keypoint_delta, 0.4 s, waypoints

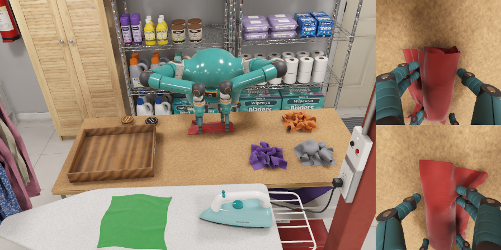R 8 1069 1474, 0 100 0, -4 0 100, 69, tips 0 -44 146, 12 43 147, -12 43 147. L 151 1068 1483, 1 100 0, 5 0 -100, 75, tips 0 47 145, 12 -46 147, -12 -46 146. Base. Camera 1102, -3 58 81, 100 5 0

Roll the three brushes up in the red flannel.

R500513501501500495501500504t500500500i500500500m500500500 L502514501500499495499499504t500500500i500500500m500500500 B500500500
